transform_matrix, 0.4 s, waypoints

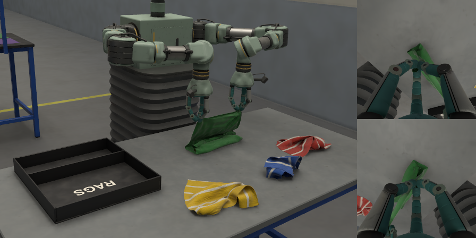R 465 -103 138, 0 0 -100, -100 -1 0, 0, tips 0 -9 147, 6 4 147, -7 4 148. L 452 120 138, 0 0 -100, 100 1 0, 0, tips 0 8 144, 6 1 146, -9 -4 147. Base. Camera 1580 -1029 655, -75 56 -34, 59 81 4
right matrix: 0.005 -1.000 -0.002 0.465 -1.000 -0.005 -0.004 -0.103 0.004 0.002 -1.000 0.138; gripper: 0.000; thumb: 0.000 -0.009 0.147; index: 0.006 0.004 0.147; middle: -0.007 0.004 0.148
left matrix: -0.005 1.000 -0.001 0.452 1.000 0.005 0.004 0.120 0.004 0.000 -1.000 0.138; gripper: 0.000; thumb: 0.000 0.008 0.144; index: 0.006 0.001 0.146; middle: -0.009 -0.004 0.147
base: 0.000 0.000 0.000

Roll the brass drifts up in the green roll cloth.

right matrix: 0.005 -1.000 0.002 0.513 -1.000 -0.005 -0.004 -0.104 0.004 -0.002 -1.000 0.124; gripper: 0.034; thumb: 0.000 0.017 0.129; index: -0.025 -0.014 0.119; middle: 0.025 -0.015 0.119
left matrix: -0.005 1.000 0.003 0.499 1.000 0.005 0.004 0.120 0.004 0.003 -1.000 0.125; gripper: 0.030; thumb: 0.000 -0.011 0.131; index: -0.025 0.015 0.119; middle: 0.024 0.014 0.119
